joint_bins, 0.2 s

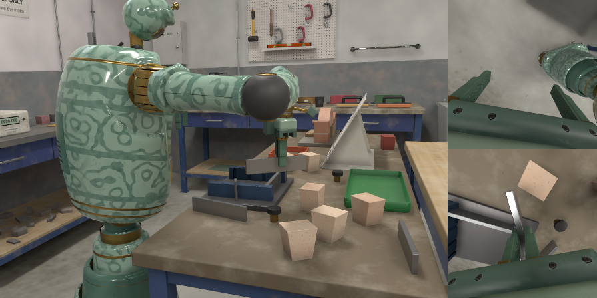R joints 91 69 -80 128 127 -115 -72, 396 -296 128, 0 0 -100, -22 -98 0, 10. L joints 23 96 -9 134 131 -107 45, 336 377 160, 0 -1 -100, -53 -85 0, 110. Torso joints 278. Base. Camera -157 -1169 368, 40 90 -19, 91 -41 -3

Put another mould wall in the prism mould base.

128 104 128 128 132 120 106 0 128 128 128 128 128 128 128 255 128 128 128 128
